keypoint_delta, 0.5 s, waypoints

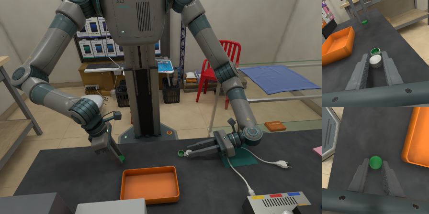R -190 594 452, 25 97 3, 17 -1 -99, 30. L 113 610 490, -95 30 -5, 1 21 98, 31. Base. Camera 630, -2 60 80, 100 3 0

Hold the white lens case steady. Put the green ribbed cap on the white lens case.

R676462529476509461506494484 L501500500499498491499503510 B500500500
